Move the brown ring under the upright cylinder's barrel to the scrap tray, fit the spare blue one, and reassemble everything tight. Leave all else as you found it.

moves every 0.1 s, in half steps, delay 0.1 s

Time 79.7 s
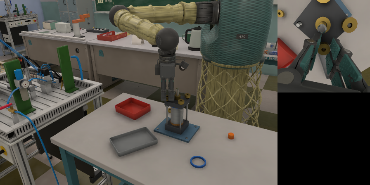C525 R522606467500600500489500401022e471539574

R500500500500442500500e500504500
R500500500500420500500
R501500498500406500500e499508502
R501500498500400500500
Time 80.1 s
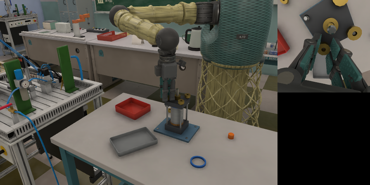C525 R522606467500600500535500406022e471539574

R501500498498400499500
R501500498498398499500e500504500
R500500500500398500500
R503500502501386498500
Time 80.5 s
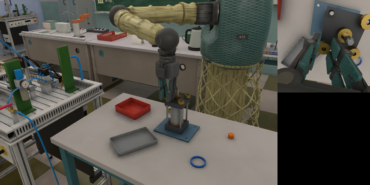C525 R522606467500600500582500443023e471539574

R503500502501390498500e499504502
R503500499500398500500
R502500501500398500500e499506502
R502500501500400500500
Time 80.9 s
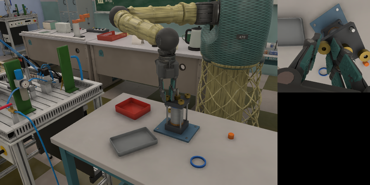C525 R522606467500600500598500521022e471539574

R502500501500398500500
R502500501500398500500e500502500
R502500501500398500500
R502502501500396500500e499506502
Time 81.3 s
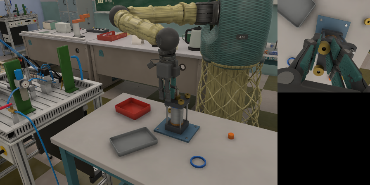C525 R522606467500600500557500582022e471540574

R502500501497386501500
R502500501497390501500e500504500
R501500498500398500500
R500500500500400500500e499506502
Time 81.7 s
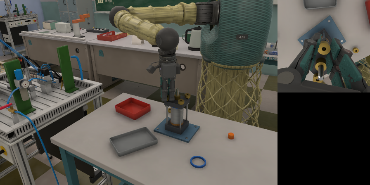C525 R522606467500600500484500599022e471540574

R500500500500400500500
R501500498500398500500
R501500498500400500500e500500500
R503500502500394500500
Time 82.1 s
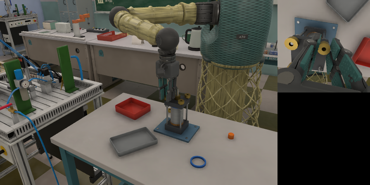C525 R522606467500600501418499557022e471540574

R503502502498386499500e499508502
R503500499498410499500
R503496499500438500500
R502494501500458500500
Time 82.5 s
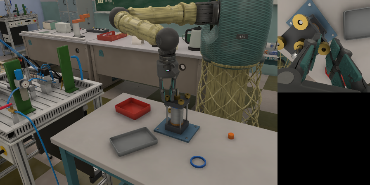C525 R522606467500600500400500493022e471541574

R502492501500476500500
R502494501500490500500
R503496499500496500500
hold
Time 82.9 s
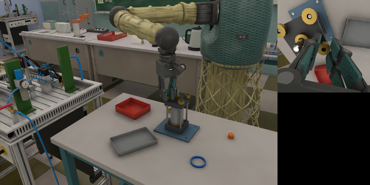C525 R522605467500600500404500472022e471540574

hold
R500484500
R494470501500504500500e497496508
R474472507500520500500e495502516
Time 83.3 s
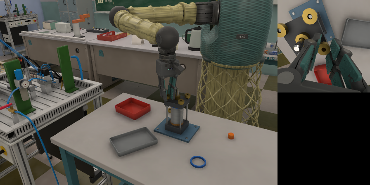C525 R522604467500600500404500471022e471540574

R454486513500540500500
R437508516500566500500
R426526518500590500500
R423536519502600501500e487514542
